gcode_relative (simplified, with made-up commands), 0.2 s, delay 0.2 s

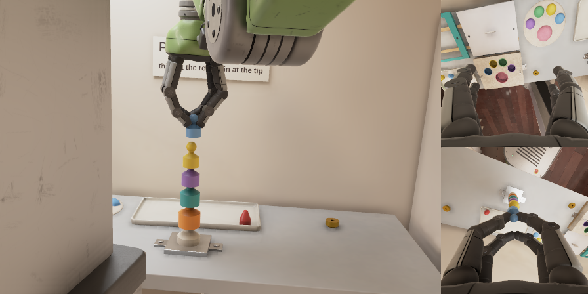R 414 -3 996, -2 4 -100, -49 87 4, 6, tips 19 -12 146, 18 10 146, -18 5 143, -18 -5 143. L 387 344 987, 0 0 -100, 0 -100 0, 126, tips 18 74 147, 18 -74 147, -18 -74 147, -18 74 147. Base. Camera -271 -229 1115, 94 24 -23, 26 -97 4

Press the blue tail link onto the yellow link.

T1 G91 G1 X-1.2 Y-0.1 Z-4.4 A1.2 B-0.1 C0.0 S0.0
